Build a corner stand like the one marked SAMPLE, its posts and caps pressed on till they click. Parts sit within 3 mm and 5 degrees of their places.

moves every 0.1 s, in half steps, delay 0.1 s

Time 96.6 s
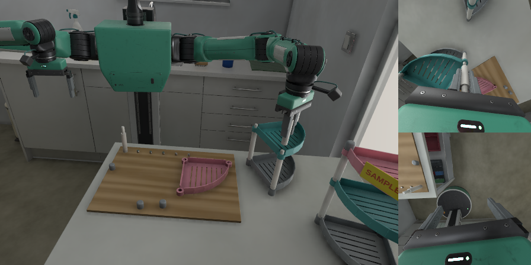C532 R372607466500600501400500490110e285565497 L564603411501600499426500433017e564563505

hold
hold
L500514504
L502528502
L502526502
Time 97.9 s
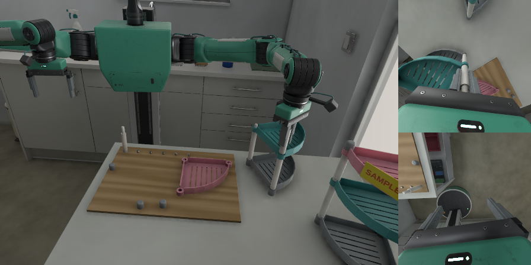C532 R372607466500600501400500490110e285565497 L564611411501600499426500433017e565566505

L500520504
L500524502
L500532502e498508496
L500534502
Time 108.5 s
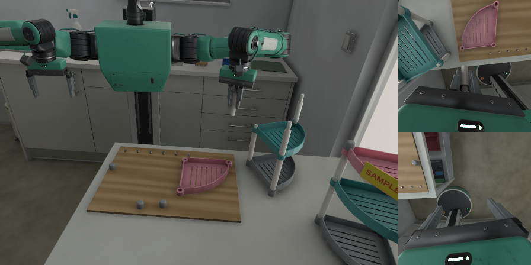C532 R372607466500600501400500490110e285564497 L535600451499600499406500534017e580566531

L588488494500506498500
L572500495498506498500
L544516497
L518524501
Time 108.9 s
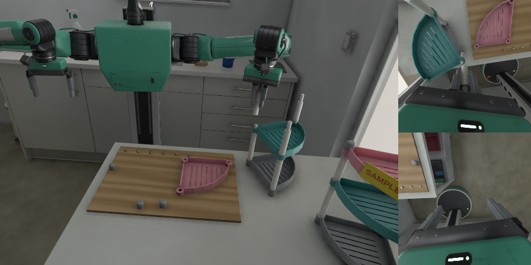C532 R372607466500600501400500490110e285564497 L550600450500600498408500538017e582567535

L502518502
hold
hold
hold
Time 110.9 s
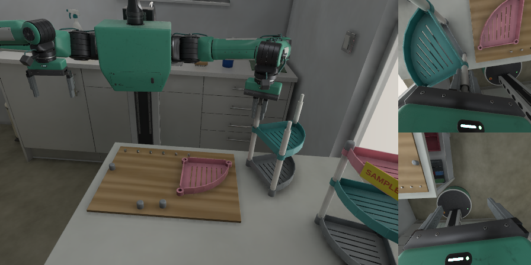C532 R372607466500600501400500490110e285564497 L551611449500600498408501538017e583571537

hold
hold
L498508502
L500518502
L500524502
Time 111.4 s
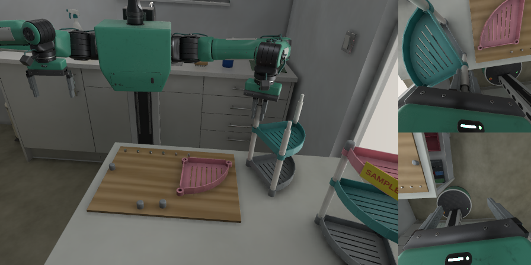C532 R372607466500600501400500490110e285564497 L551612450500600498408501538017e583572537

L500530502
L500532502
L502530500e500500502
L502518500
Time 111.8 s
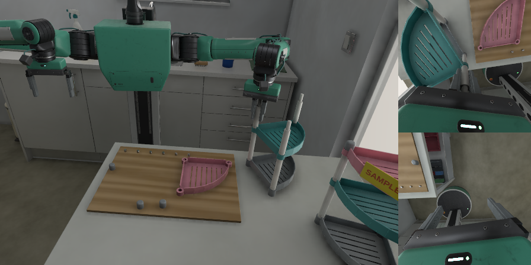C532 R371607467501600500400501490110e285564497 L551612450501600498408501538017e583571537

L502506502
L502494502
L500486504
L498484504
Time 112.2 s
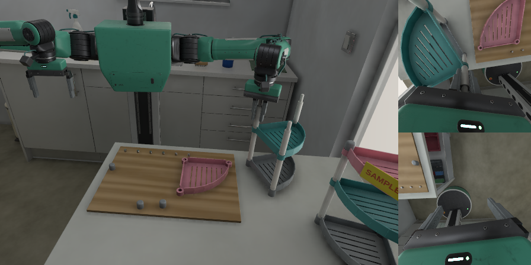C532 R372607466500600501400500490110e285565497 L551612449500600499408500538017e583571537

hold
hold
hold
L498500500
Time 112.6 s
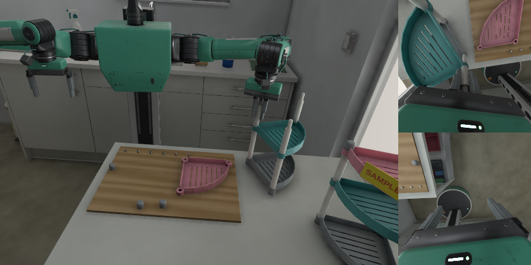C532 R372607466500600501400500490110e285564497 L551610450499600499408500538017e583571537

L496504502
L496506504
L498504502500500498521
L500502502
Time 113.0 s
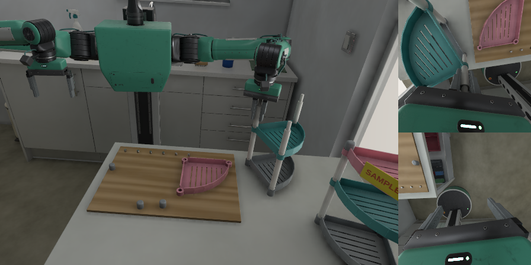C532 R372607466500600501400500490110e285564497 L551612450499600499408500538017e583571537

hold
hold
hold
hold
L498476502
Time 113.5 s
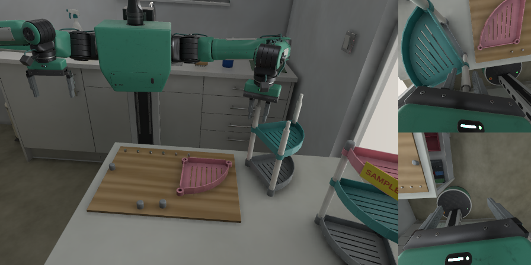C532 R372607466500600501400500490110e285564497 L551612450500600499408500538038e583571537

L498452502
L498426502
L496410500
L484412497500498500500e484462477
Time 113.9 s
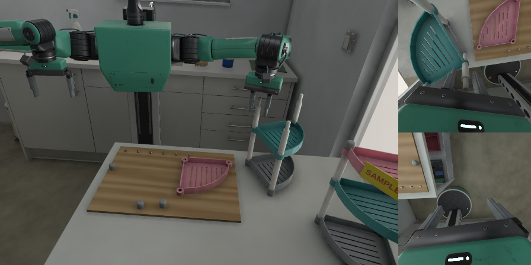C532 R372607466500600501400500490110e285564497 L551600450500600499408500538038e582567535

L467426492500496500500
L443460486500492500500
L422498479500488500497
L414528478500486500500
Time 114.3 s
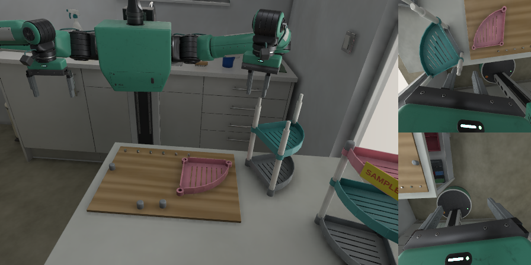C532 R372607466500600501400500490110e285564497 L542589447500600499406500534038e577561527

L414546478500486500497e477496455
L420558479500488500500
L423562481498488502500
L427566481498488502500
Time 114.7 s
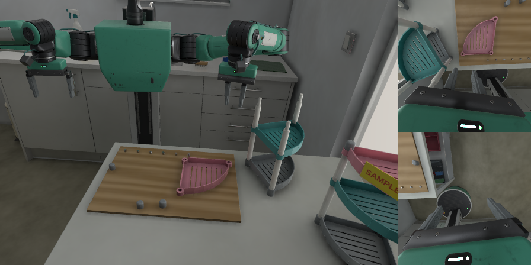C532 R372607466500600501400500490110e285564497 L524599441500600499403501524034e573562518

L431568481500488500500
L431570483500490500500e471510454
L433572482498490502500
L437574484498490500500
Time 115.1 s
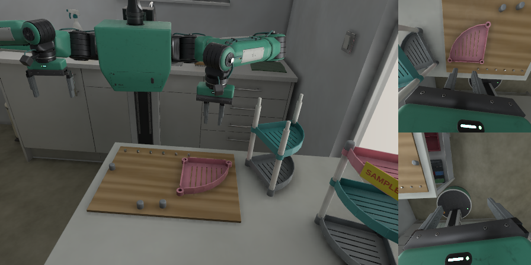C532 R372607466500600501400500490110e285564497 L508615436500600499401500516034e567565508

L441576486500490500500
L443580486500490500500
L445584488498492502500e465532456
L453582489498492502500e467530462
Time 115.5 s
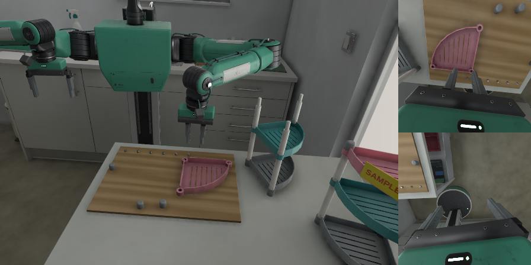C532 R372607466500600501400500490110e285564497 L495633432500600499400501508034e560571498

L463578492e472532468
L480564497500496500500
L494544500
L500522502
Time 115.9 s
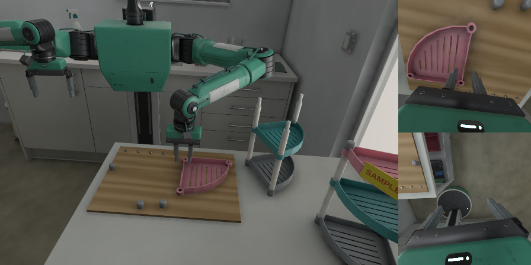C532 R372607466500600501400500490110e285564497 L488647431500600499400500505034e556576494

L500506502
hold
hold
hold
hold
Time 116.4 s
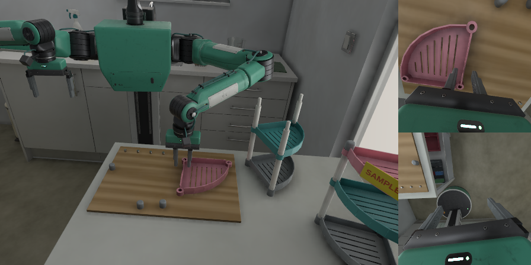C532 R372607466500600501400500490110e285564497 L488650430500600499400500504034e556578493

L502498502
L504498502
hold
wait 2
L500516502
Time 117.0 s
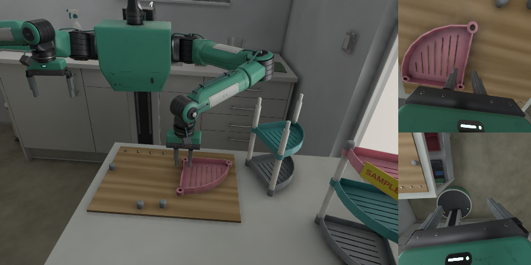C532 R372607466500600501400500490110e285564497 L489650430500600499400500504034e556578493

L500534502
L500536502
L500526502
L500512504
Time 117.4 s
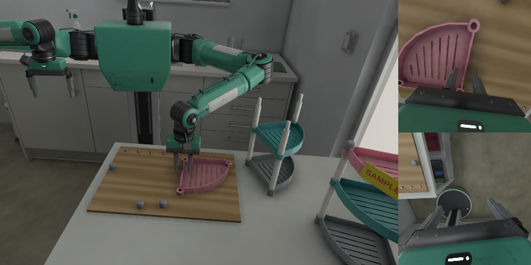C532 R372607466500600501400500490110e285564497 L489656430500600499400500504034e556581493

hold
hold
L500498502500500500466
hold
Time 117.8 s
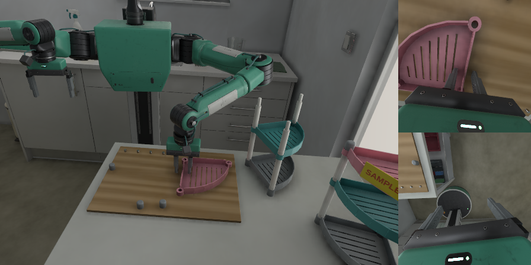C532 R372607466500600501400500490110e285564497 L489658431500600499400500504034e556582493

hold
hold
hold
hold
L500480502
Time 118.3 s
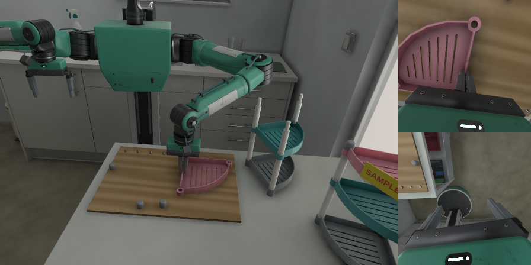C532 R372607466500600501400500490110e285564497 L489658431500600499400500504002e556582493

L500460502e498476500
L500434500
L500414500
L504402500
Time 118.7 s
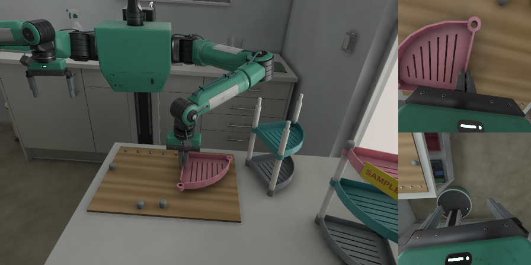C532 R372607466500600501400500490110e285565497 L489648430500600499400500504002e556575494

L512398499
L522398497e505458512
L530400492e505456514
L539404487e505462514
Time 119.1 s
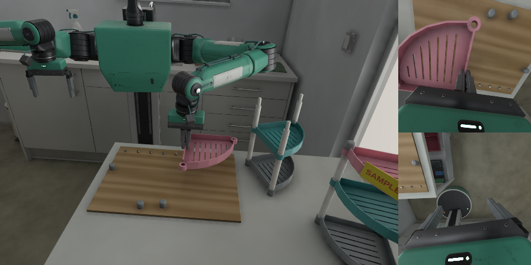C532 R372607466500600501400500490110e285564497 L492626430500600499400500504002e558566497

L547412485e505470514
L557416480500498500500e505472514
L563420480500494500500e503474512
L569424479500492498500
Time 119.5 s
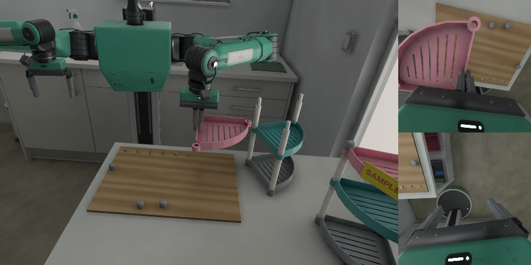C532 R372607466500600501400500490110e285564497 L503607426499600499400499503002e560560501

L573428481498490498500
L577434485498486498500
L584438491500484498500
L588446498500484498500e507482516
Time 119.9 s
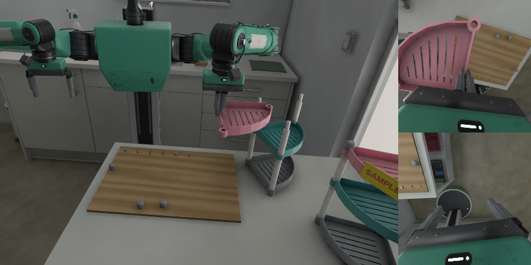C532 R372607466500600501400500490110e285564497 L517593422500600498400500496002e561557504

L591452506500482500500e514484525
L593458516500480500500e518492527
L596468522500480498500e520498529
L594486524500480498500e522504529
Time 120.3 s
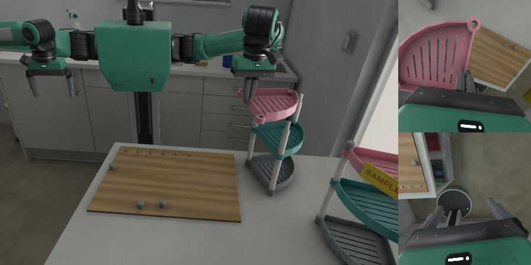C532 R372607466500600501400500490110e285564497 L537583423499600499402499482002e564554509

L584502523500482498500e522508525
L557520514500486498500
L528528506
L508518503
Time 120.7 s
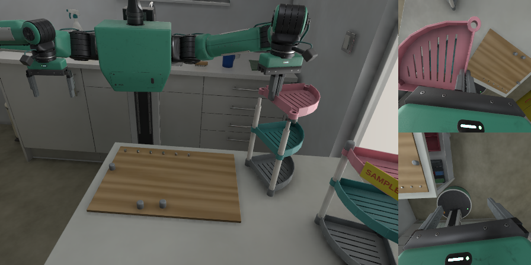C532 R372607466500600501400500490110e285564497 L555584427500600498405500468002e570556516

hold
L498496504500498500500
hold
hold
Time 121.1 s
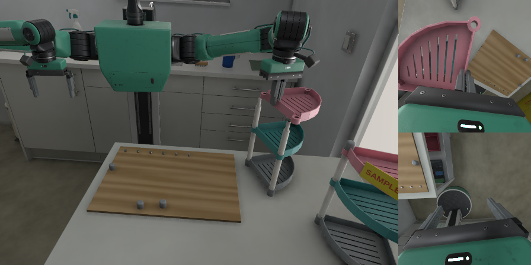C532 R372607466500600501400500490110e285564497 L556586427500600499405500468002e570557517

hold
hold
L496496502
L494496502
hold
